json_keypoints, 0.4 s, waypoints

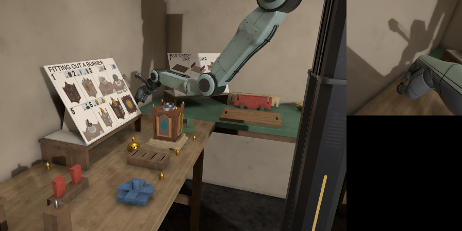R 772 -331 80, 46 21 -87, 43 -90 1, 0, tips 20 44 147, 22 69 149, 8 53 78, -13 50 70. Base. Camera 125 938 455, 29 -91 -30, -95 -31 2
{"arm": {"points": [716.9, -356.0, 183.6, 767.4, -322.2, 79.6, 776.0, -340.3, 79.8], "thumb": [19.6, 44.3, 147.4], "index": [22.2, 69.5, 149.0], "middle": [8.2, 53.0, 77.8], "ring": [-13.4, 49.8, 69.7]}, "base": [0.0, 0.0, 0.000]}

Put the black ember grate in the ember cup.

{"arm": {"points": [672.7, -328.7, 240.1, 715.6, -285.5, 136.3, 727.5, -301.5, 136.4], "thumb": [20.6, 52.5, 145.0], "index": [22.8, 61.4, 146.3], "middle": [8.1, 53.5, 76.8], "ring": [-13.4, 50.6, 67.6]}, "base": [-0.1, 0.0, 0.000]}
